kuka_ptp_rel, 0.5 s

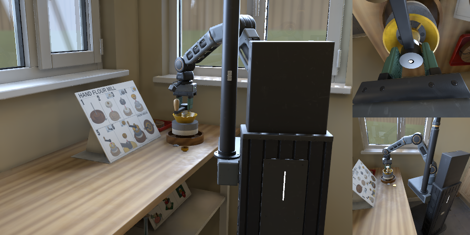R joints -48 28 96 0 56 -116, 382 354 943, 0 0 -100, 28 96 0, 38. Torso joints 463. Base. Camera -1287 192 1274, 97 12 -22, 12 -99 0

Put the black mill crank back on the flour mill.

PTP_REL {A1 0.46, A2 -0.05, A3 0.25, A4 -0.05, A5 -0.07, A6 -1.78}
GRIP(27.9)
